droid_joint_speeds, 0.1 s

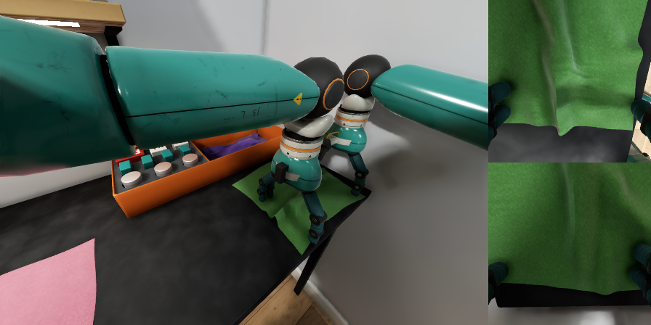R joints 35 42 -19 90 47 -102 3, 456 -328 17, -2 -2 -100, 93 37 -2, 114, tips 0 -66 145, 12 65 147, -12 65 146. L joints 74 -5 -67 60 -120 87 -84, 380 -163 18, -3 -1 -100, -94 -34 3, 112, tips 0 66 145, 12 -62 147, -12 -64 147. Torso joints 483. Base. Head -15 35. Camera 192 -22 296, 79 -21 -57, -26 -97 0

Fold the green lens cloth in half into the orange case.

[0.00, 0.00, 0.00, 0.00, 0.00, 0.00, 0.00, 0.10, 0.000, 0.000, 0.000, 0.000, 0.000, 0.000, 0.000, 0.000, 0.000, 0.03, 0.01, 0.02, -0.07, 0.02, -0.02, -0.07, 0.10, 0.000, 0.000, 0.000, 0.000, 0.000, 0.000, 0.000, 0.000, 0.000, 0.000, 0.000, 0.000, 0.00, 0.00, 0.00]
